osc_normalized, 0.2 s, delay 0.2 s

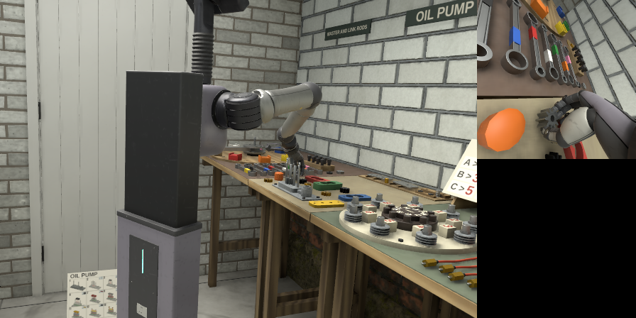R 608 -42 873, 1 -14 -99, 99 10 0, 25, tips 13 22 103, 18 60 105, 3 59 105, -11 57 102. Base. Camera -897 -892 1203, 78 60 -16, 62 -79 6

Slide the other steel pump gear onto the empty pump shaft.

[-0.105, -0.061, 0.210, 0.001, 0.003, -0.082, 0.78, 0.000, -0.028, 0.013, 0.002, 0.012, 0.006, 0.000, 0.004, 0.006, 0.000, -0.007, 0.000, 0.000, 0.000, 0.000]
